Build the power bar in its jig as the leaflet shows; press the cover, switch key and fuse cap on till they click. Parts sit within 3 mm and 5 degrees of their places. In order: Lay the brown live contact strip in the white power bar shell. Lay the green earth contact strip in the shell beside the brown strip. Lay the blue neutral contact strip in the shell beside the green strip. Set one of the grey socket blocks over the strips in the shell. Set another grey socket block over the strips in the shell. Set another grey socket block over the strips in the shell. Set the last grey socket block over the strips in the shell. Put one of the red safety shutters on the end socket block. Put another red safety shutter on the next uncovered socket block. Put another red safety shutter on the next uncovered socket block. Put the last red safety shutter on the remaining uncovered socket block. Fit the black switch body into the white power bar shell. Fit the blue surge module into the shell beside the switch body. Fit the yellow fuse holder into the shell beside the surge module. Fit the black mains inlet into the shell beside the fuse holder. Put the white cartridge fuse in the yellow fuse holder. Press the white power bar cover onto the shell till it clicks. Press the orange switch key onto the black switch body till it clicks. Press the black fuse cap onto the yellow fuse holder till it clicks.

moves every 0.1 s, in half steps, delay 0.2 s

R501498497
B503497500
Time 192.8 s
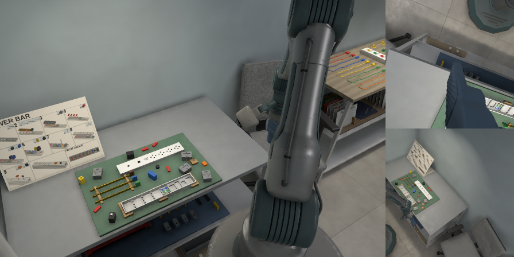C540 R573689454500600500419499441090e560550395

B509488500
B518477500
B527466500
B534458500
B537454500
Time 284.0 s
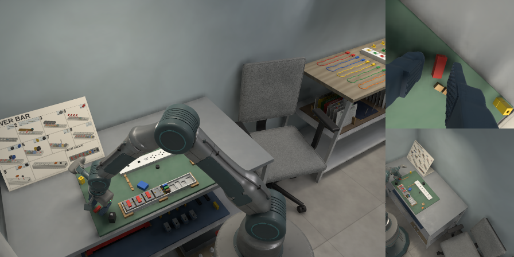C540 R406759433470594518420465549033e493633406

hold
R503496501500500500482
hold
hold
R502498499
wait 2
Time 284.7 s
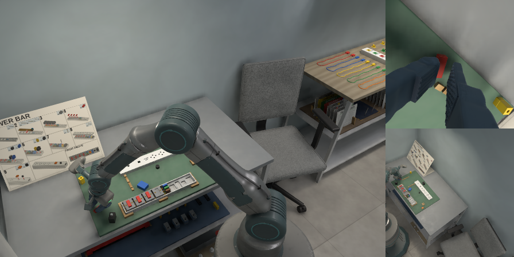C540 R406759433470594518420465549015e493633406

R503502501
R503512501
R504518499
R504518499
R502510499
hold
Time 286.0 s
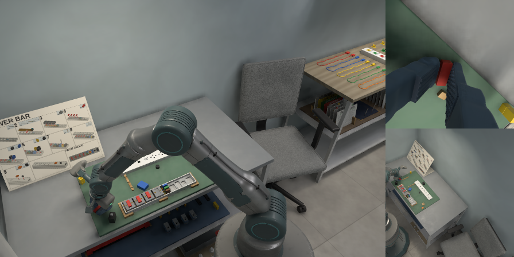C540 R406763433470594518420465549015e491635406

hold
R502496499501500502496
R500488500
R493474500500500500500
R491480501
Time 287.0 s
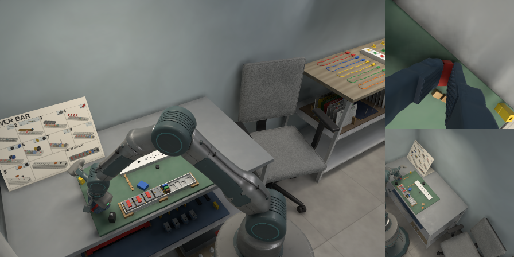C540 R404763434470594518420465549010e490635406

hold
R502498499500500500510
R502498499500500500505
hold
hold
hold
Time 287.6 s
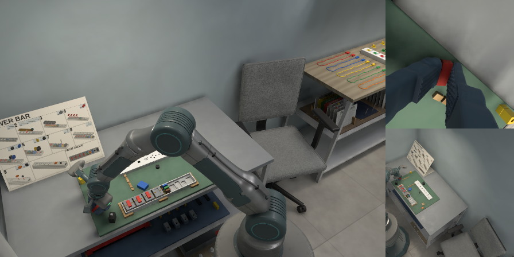C540 R404763434470594518420465549017e490636406

hold
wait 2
R503488501500494500500
R502470499500482500500
R502462499500464500500
R503472498499448498500
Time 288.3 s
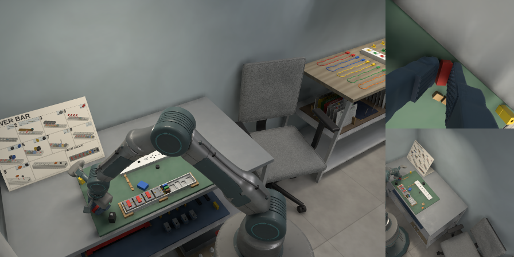C540 R404763433470594518419465548016e490635406

R503486498499436498500
R502492496499428498500
R505492497501426497500
R505494497501422497500
R505494497501416497500
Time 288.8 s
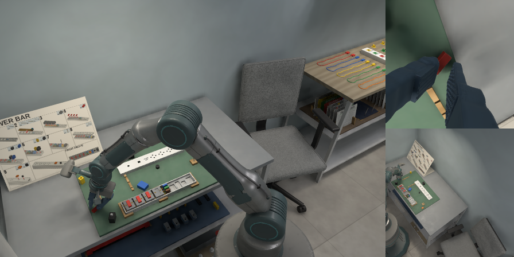C540 R404757433466594502406466505016e494633411

R508496497501412497500
R508496497501412497500
R508496497501412497500
R509496499502412496500
R509496499503414498500
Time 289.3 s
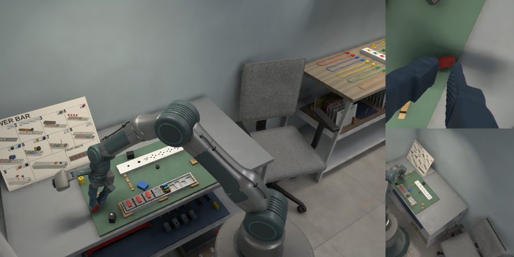C540 R405757432477595480428469438016e491638417

R510498500503414498500
R508498502502414499500
R508498502502414499500
R508496502503414501500
R508496502503414501500
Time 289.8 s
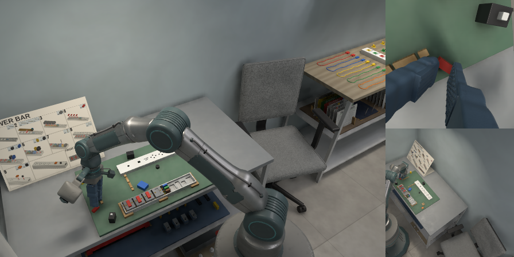C540 R406756432499596472496472404016e484647420

R508496504503414501500
R508500504503414501500
R506498505504414502500
R506498505504414502500
R505496504501414502500
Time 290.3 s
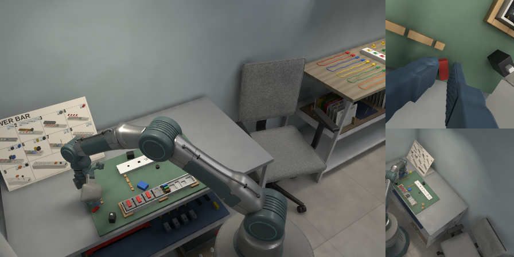C540 R408756433517597481567474430016e479654418

R505498504501414502500
R505498507501414502500
R503498505502414503500
R503498505501414504500
R502498503499414503500
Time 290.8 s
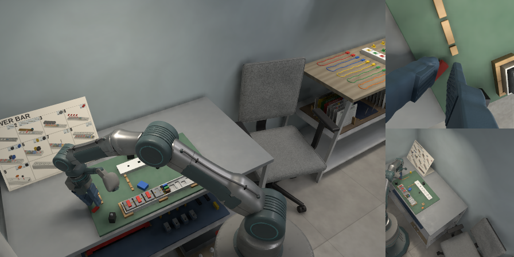C540 R409757435523597499597477499016e477653413

R501500504499418503500
R501502504499422503500
R502502503498434501500
R503506501500450500500
R500506500500472500500
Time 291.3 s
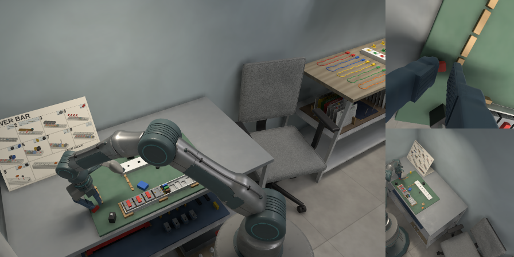C540 R408758436514598513571480568016e480647409

R502500499500490500500
hold
hold
hold
R502498499501500502519
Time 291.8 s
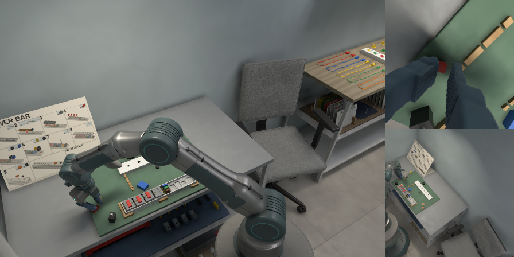C540 R408759436511598516552481583016e481646408

hold
hold
hold
hold
hold
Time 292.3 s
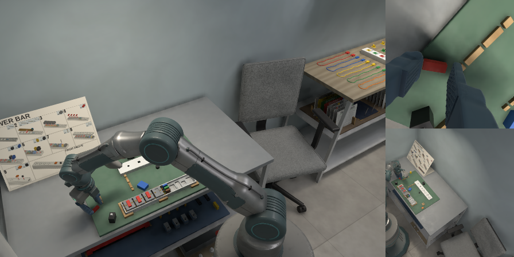C540 R408759436511598516552481583035e481646408

hold
R503498498500502500500
R502500496
R502508496
R503512498
R503512501
R502508499
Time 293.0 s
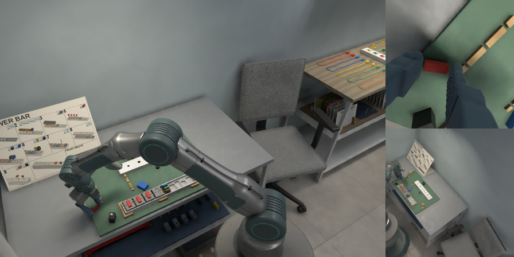C540 R408761436511598516553481583035e481647408

R502504499
hold
hold
R503498501500500500488
hold
hold
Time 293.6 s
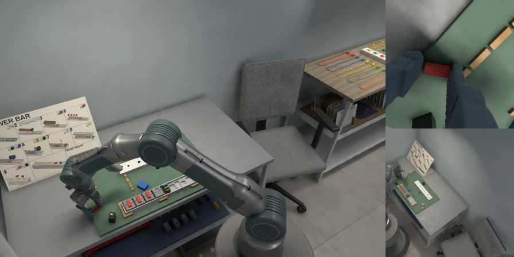C540 R408763435511598516553481583035e480648408

hold
hold
R507476500498504501500
R513448501498510501490
R532432505499528503500
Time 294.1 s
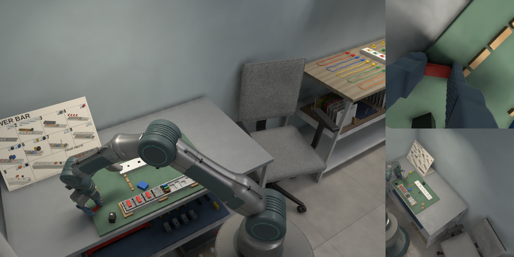C540 R408763436511598516553481583030e480648408

R556436508500548500500
R571452512498564501500
R579470513498574501500
R584486513498576501500
R584494513497578502500
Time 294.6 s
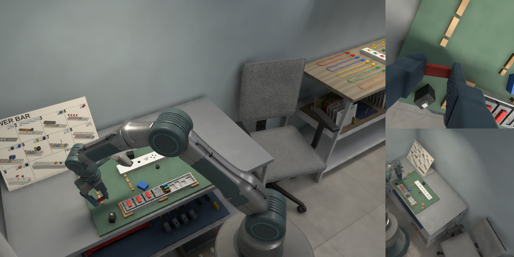C540 R418749437513598511577482561030e489637409

R584496513497578502500
R582496514498576501500
R582498514498576501500
R582498514499578503500
R582496514501578502500
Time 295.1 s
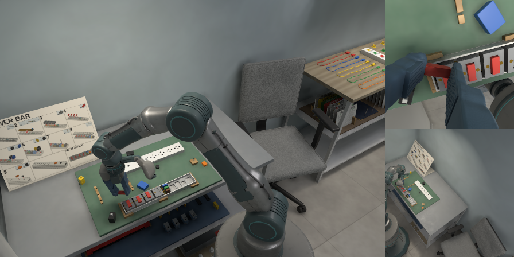C540 R440747441515599499599485495030e502627413

R582496514501576502500
R578502512501572502500
R572506514501568502500
R556518510500552500500
R533532506500532500500
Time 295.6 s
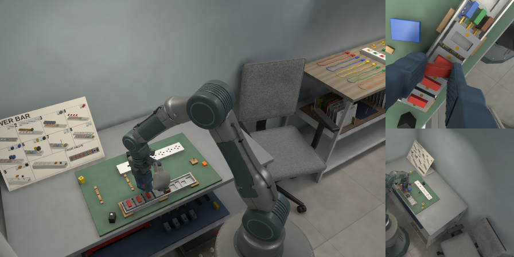C540 R461748445509599491572487432030e516619416

R516528501502514499500
R507512500
hold
hold
hold
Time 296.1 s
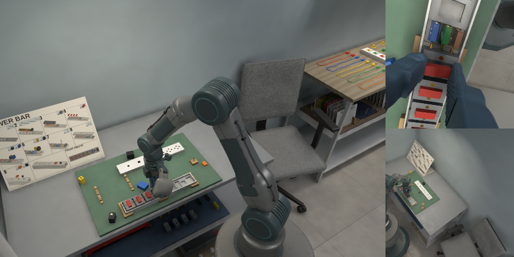C540 R469754447506599490550488414030e518619418

R502502499500502500500
R503506498
R503506498498502501500
R503504501
R504502499
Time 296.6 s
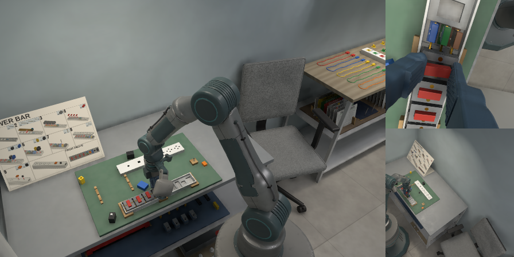C540 R469755446506599489550488414030e518619419

R503502498
hold
R503500498
hold
hold
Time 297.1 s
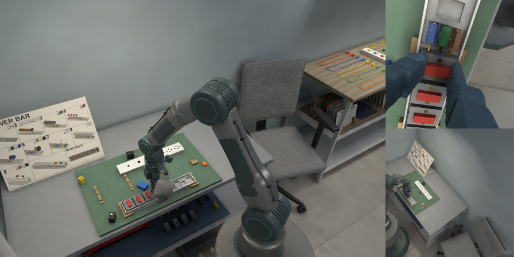C540 R469756446506599489549487414030e517619419

hold
R502496499500500500510
R502496499500500500505
hold
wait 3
R498484497500502500500
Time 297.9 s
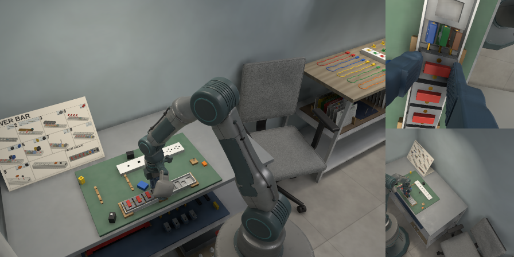C540 R469756446506599489549487414035e517619419

R489460491500504500500
R466452475502512499500
R437468454503522501500
R415488439501528502500
R405496436498532501500
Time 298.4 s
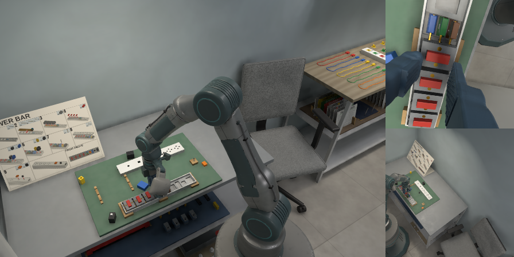C540 R466750444506599489545488412035e519618416

R404498435498534501500
R403498433501532502500
R407498435501530502500
R414502438499530503500
R433512451499524503500
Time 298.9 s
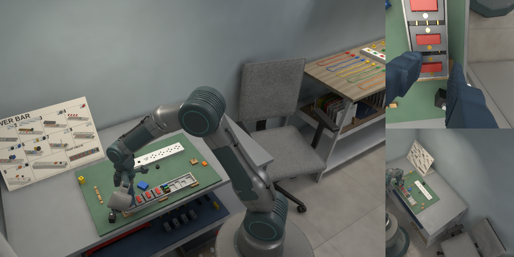C540 R441748427503599489519489402035e507622409

R457526469499514503500
R479528487499508503500
R495516496
hold
hold
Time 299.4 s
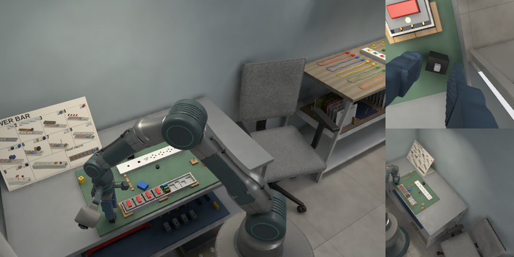C540 R426753416501599489501489401035e497629406

R502496499
hold
hold
hold
R503502501
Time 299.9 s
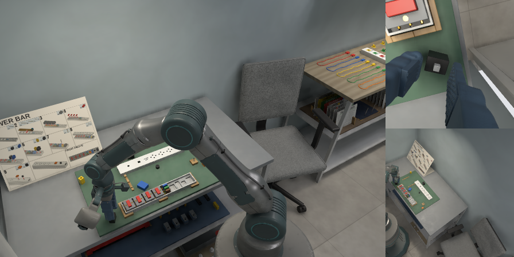C540 R426754416501599489500489401035e497629406

R501508502
R501514502500502500500
R503516501
R504516499
R503512501
R502506499
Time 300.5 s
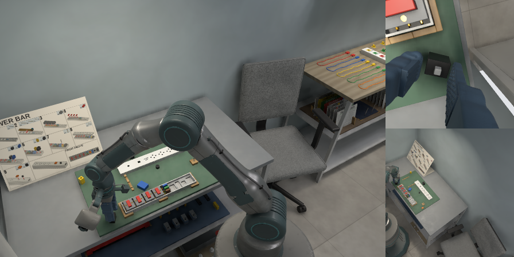C540 R425757416501599489499489401035e495630406

hold
hold
hold
R503496501500500500486
hold
hold
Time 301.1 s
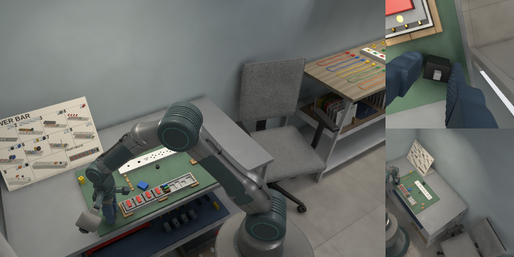C540 R426759416501599489500489401035e495631406

hold
R506480501
R509450503501498502500
R526424516499494503490
R551416533498486501500
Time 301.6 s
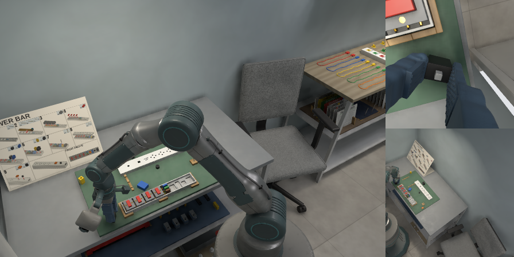C540 R426756417501599489500489401029e495631406

R577430549499480498500
R594456559501476497500
R603478565501474497500
R608492569499474498500
R609496571499474498500
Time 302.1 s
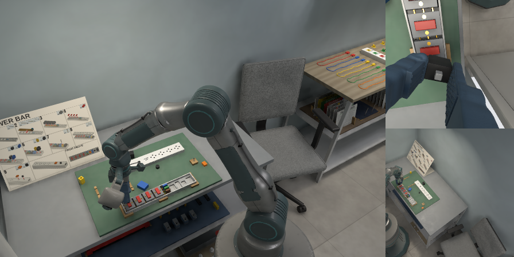C540 R443740428501599489516489402028e512619408

R609498571501474497500
R608498569501472497500
R608500569501472497500
R596512563501476497500
R574534548501482497500
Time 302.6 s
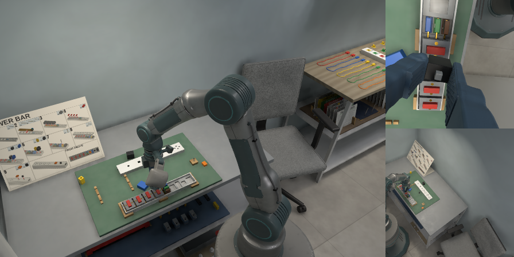C540 R471739447504599488540487409028e526614413

R548552530501488497500
R522560514502494499500
R507546503
R502522499
hold
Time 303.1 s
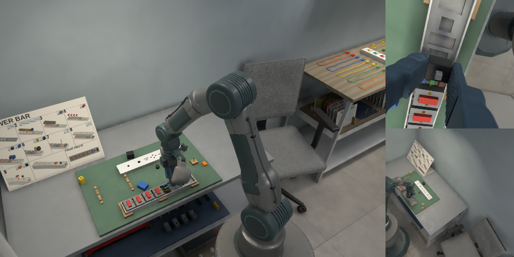C540 R484751456506599488550487415028e528615420

hold
hold
hold
R502506499
R502516499
R502518499
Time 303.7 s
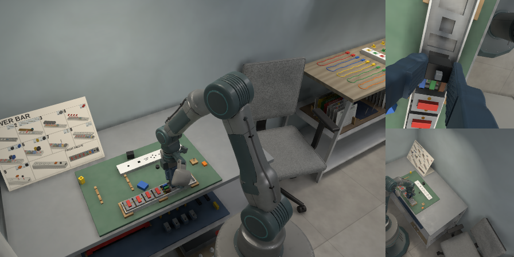C540 R484752456506599489550487414028e526616421

R502516499
R502512499
R502510499
R502506499
hold
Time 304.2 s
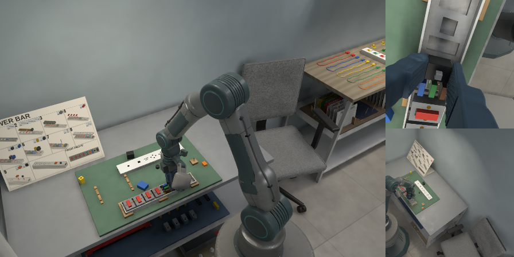C540 R484757456506599489550487414028e524618424

hold
hold
hold
R502500499500500500522
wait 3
R500500500
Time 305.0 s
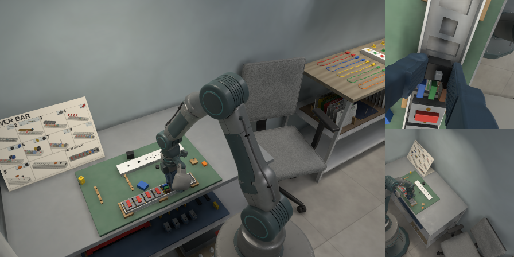C540 R484758456506599489550488414034e524618424

hold
hold
hold
hold
hold
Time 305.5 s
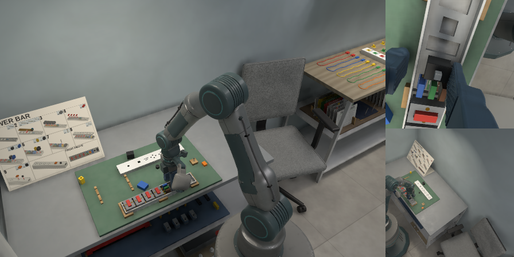C540 R484758456506599489550487414051e523618424

R502464499502500499500
R494434499504496495500
R468440500513482479500
R437468504524468461500
R415488510535460452500
R410494511541456450500
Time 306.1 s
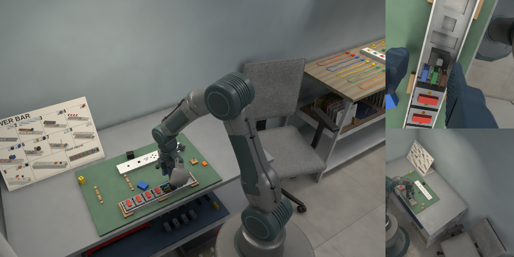C540 R482748456512599493554488417051e525616419

R414502508543458456500
R422512507541462465500
R447530507530472477500
R472540505517484489500
R492528503508494497500
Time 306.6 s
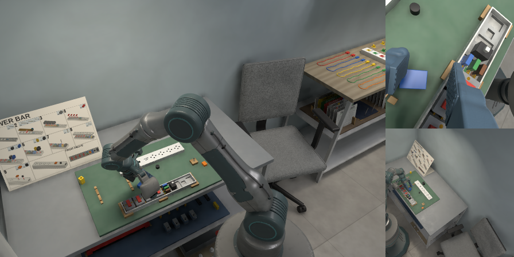C540 R459748459545582537576487436051e497631412

R500510500
R503500498500498500500
hold
hold
hold
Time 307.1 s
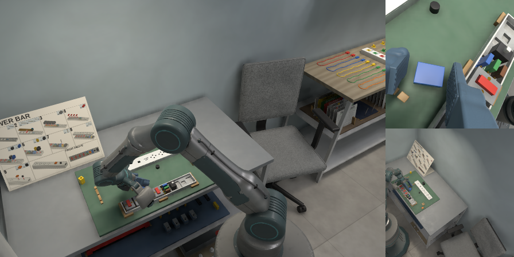C540 R455754459546576546580487441051e489637411

R503496501500500500495
hold
hold
hold
R502506499
R502520499
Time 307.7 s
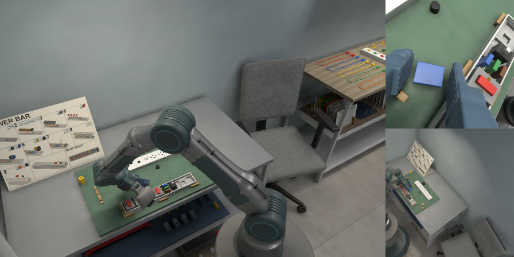C540 R455754459546576547580487442046e489637411

R503528501
R503526501
R503516501
hold
hold
